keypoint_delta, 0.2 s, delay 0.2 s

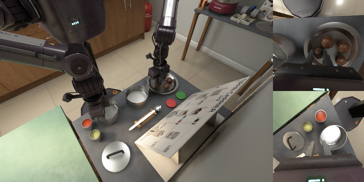R -157 501 268, 0 100 0, -20 0 98, 26. L 107 587 513, -1 99 -12, 84 7 53, 30. Camera 612, -2 78 62, 100 3 0

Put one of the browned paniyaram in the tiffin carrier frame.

R500500500 L500488500496500497504501502
